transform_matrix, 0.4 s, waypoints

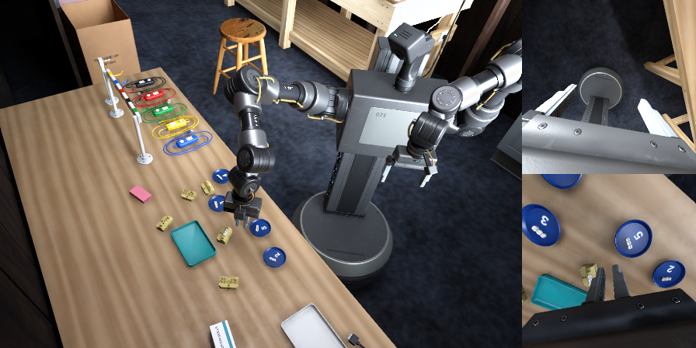R 516 -487 63, 0 -1 -100, 9 100 -1, 14. L 387 -5 228, 0 0 -100, 0 -100 0, 110. Camera 1206 -396 1046, -68 -4 -73, -13 99 6
right matrix: -0.996 0.094 -0.003 0.516 0.094 0.996 -0.006 -0.487 0.002 -0.006 -1.000 0.063; gripper: 0.014
left matrix: 1.000 0.001 -0.001 0.387 0.001 -1.000 0.001 -0.005 -0.001 -0.001 -1.000 0.228; gripper: 0.110

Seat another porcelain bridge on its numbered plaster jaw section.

right matrix: -0.999 -0.055 0.000 0.494 -0.055 0.999 -0.001 -0.437 0.000 -0.001 -1.000 0.048
left matrix: 1.000 0.001 -0.001 0.387 0.001 -1.000 0.000 -0.005 -0.001 0.000 -1.000 0.228
